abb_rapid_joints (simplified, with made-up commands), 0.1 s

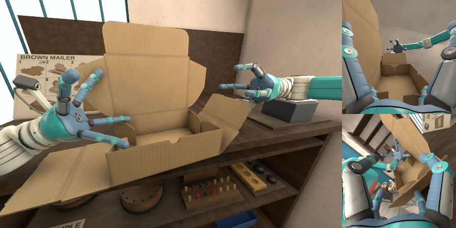R joints 48 58 -47 75 -16 74 -98, 500 -213 148, -9 100 1, 0 1 -100, 99, tips 0 -56 123, 56 0 123, 0 57 123, -56 0 123. L joints 14 25 -17 105 -48 50 -133, 424 89 136, 18 -92 35, -74 11 66, 126, tips 0 94 108, 94 0 110, 0 -92 112, -91 0 113. Torso joints 334. Base. Head -5 21. Camera 170 -8 203, 93 -7 -35, -8 -100 0
T_ROB_R: MoveAbsJ [48.5,57.9,-47.1,74.9,-15.6,73.5,-97.8], v10, fine, tool0;
T_ROB_R: g_MoveTo 99.1;
T_ROB_R: Set_thumb [0.0,-55.6,122.8];
T_ROB_R: Set_index [56.2,0.0,123.2];
T_ROB_R: Set_middle [0.0,56.9,122.8];
T_ROB_R: Set_ring [-56.2,0.0,123.0];
T_ROB_L: MoveAbsJ [14.5,25.1,-17.4,104.5,-47.6,49.7,-132.6], v10, fine, tool0;
T_ROB_L: g_MoveTo 126.1;
T_ROB_L: Set_thumb [0.0,93.6,108.1];
T_ROB_L: Set_index [93.8,0.0,109.8];
T_ROB_L: Set_middle [0.0,-91.9,112.3];
T_ROB_L: Set_ring [-90.9,0.0,113.1];
Set_torso [333.7];
Set_base [0.0,0.0,0.0];
Set_head [-4.6,20.5];

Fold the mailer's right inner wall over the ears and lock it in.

T_ROB_R: MoveAbsJ [53.8,53.6,-50.0,71.2,-14.8,77.7,-96.7], v300, fine, tool0;
T_ROB_R: g_MoveTo 96.4;
T_ROB_R: Set_thumb [0.0,-55.5,123.5];
T_ROB_R: Set_index [56.3,0.0,122.6];
T_ROB_R: Set_middle [0.0,53.7,123.8];
T_ROB_R: Set_ring [-55.9,0.0,122.7];
T_ROB_L: MoveAbsJ [13.9,25.5,-17.5,103.5,-48.1,50.4,-133.0], v100, fine, tool0;
T_ROB_L: Set_index [94.3,0.0,108.7];
T_ROB_L: Set_middle [0.0,-103.8,93.5];
T_ROB_L: Set_ring [-104.2,0.0,94.3];
